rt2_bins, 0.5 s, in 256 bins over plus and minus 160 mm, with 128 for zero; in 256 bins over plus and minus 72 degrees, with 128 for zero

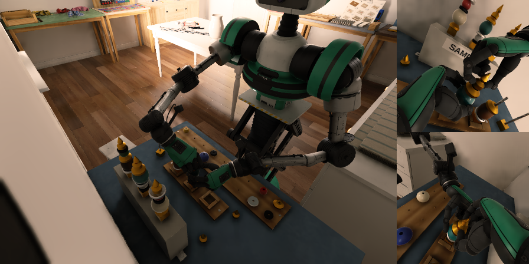R 495 15 134, -26 0 -97, -15 99 4, 12, tips 17 27 107, 17 64 108, 7 43 74, -10 40 66, -22 39 60. L 496 19 95, 31 -89 -33, -94 -33 1, 38, tips 14 -16 124, 23 -70 126, 6 -69 125, -10 -43 56, -22 -42 51. Base. Camera 797 381 702, -50 -56 -66, -75 66 1

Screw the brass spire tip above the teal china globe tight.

0 128 127 128 127 129 88 255 128 138 125 129 120 123 128 128 126 128 128 126 129 128 125 128 128 128 128 128 128 193 128 128 128 128 128 128 128 128 128 128 128 128 128 128 128 128 128 128
